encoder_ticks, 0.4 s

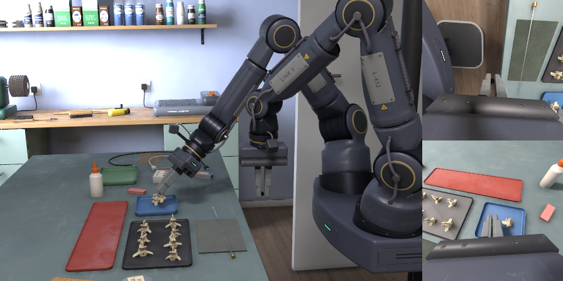R joints -35 47 -39 108 129 19 45, 596 -109 62, 68 24 -69, 34 -94 0, 1. L joints -37 25 -5 118 -16 47 -48, 340 41 97, 0 -6 -100, 100 -3 0, 9. Torso joints 456. Base. Camera 535 1173 499, -6 -97 -23, -100 7 -2
1653,2583,1609,3274,3512,2269,2560,1,1629,2336,1987,3393,1864,2579,1504,9,456,0,0,2048

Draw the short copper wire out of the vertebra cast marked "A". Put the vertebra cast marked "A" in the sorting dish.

1649,2614,1594,3276,3545,2299,2543,0,1629,2336,1987,3393,1864,2579,1504,0,456,0,0,2048
